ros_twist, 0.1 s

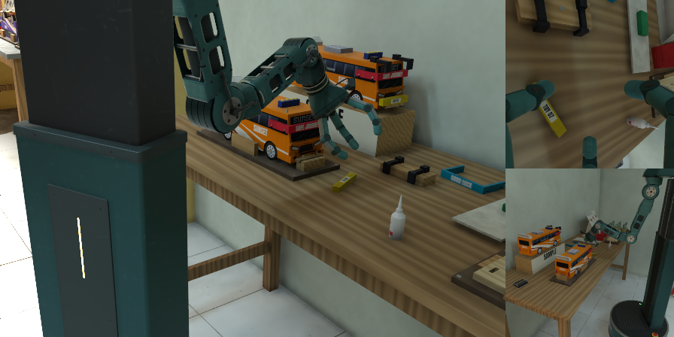R 465 -218 108, -2 -69 -73, -84 -39 39, 88, tips 0 -53 152, 45 26 152, -45 26 152. Base. Camera -679 -536 481, 83 42 -36, 46 -89 3

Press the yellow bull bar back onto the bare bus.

twist: {linear: {x: -0.004, y: -0.006, z: -0.074}, angular: {x: 0.04, y: -0.12, z: -0.25}}
gripper: {position: 0.088}
thumb: {thumb_x: 0.000, thumb_y: 0.000, thumb_z: 0.000}
index: {index_x: 0.000, index_y: 0.000, index_z: 0.000}
middle: {middle_x: 0.000, middle_y: 0.000, middle_z: 0.000}
cmd_vel: {linear: {x: 0.000, y: 0.000}, angular: {z: 0.00}}
